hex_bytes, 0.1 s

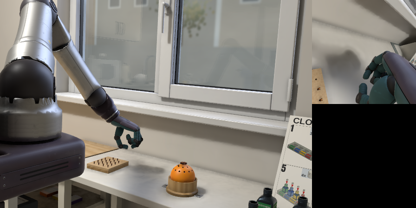R -80 324 1215, 11 99 -5, 97 -9 24, 2, tips 18 34 106, 18 59 107, 7 43 74, -10 40 66, -21 39 59. Base. Camera 410, 1 12 99, 100 -5 0

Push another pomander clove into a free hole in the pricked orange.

8A77C784081B7D070EFA8800800800800800800800800800800800800800800800800800800
